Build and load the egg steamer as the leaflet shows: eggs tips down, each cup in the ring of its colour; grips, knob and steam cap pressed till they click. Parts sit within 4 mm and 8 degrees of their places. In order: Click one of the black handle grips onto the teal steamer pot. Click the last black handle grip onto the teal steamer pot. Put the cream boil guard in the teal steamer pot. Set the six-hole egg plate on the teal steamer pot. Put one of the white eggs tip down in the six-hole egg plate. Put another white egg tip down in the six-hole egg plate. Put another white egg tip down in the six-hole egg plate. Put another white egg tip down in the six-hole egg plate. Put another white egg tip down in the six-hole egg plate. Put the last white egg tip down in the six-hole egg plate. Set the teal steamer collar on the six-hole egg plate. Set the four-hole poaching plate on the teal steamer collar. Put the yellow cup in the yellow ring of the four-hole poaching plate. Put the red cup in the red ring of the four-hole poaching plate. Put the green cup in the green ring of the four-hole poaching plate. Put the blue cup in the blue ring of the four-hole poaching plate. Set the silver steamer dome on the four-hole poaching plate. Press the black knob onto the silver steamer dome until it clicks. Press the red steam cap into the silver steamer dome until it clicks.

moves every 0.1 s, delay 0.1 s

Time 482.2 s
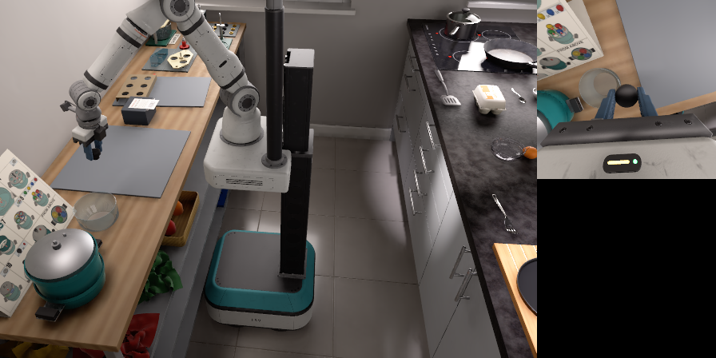C541 R351722532483598507536500593036e429611568

R496493435
R497493435
R497494436
R496495436499499501500
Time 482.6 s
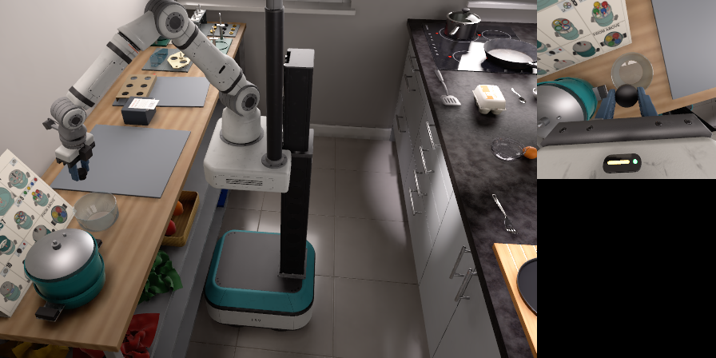C541 R350719504484598507536500593036e424618554

R496495435
R497496435
R497497435500500500500
R497499437
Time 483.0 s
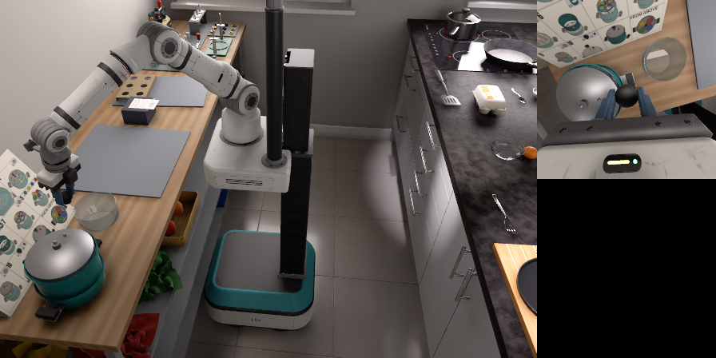C541 R349717475483598506536500593036e420629539

R497501443
R497504452
R498506466
R499506479
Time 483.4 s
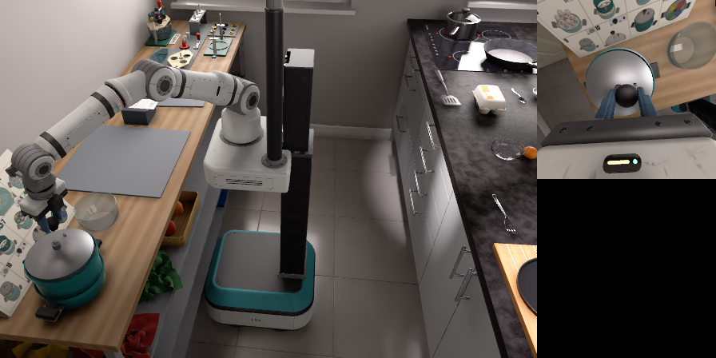C541 R348718452483598507535499594036e416648523

R499503491
hold
hold
R500508501499500500500
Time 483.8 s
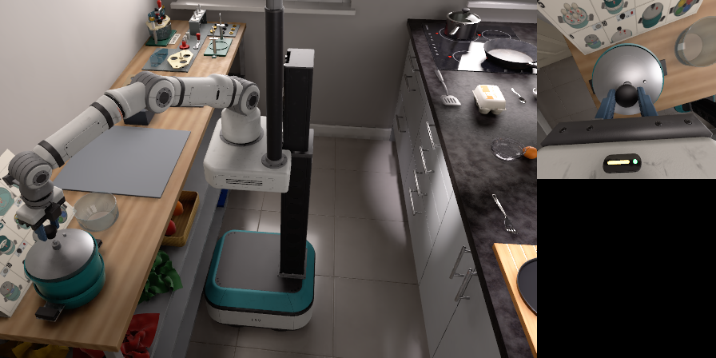C541 R348719449483598506535500594036e414655519

R500516502
R500518502
R500514500
R501508500
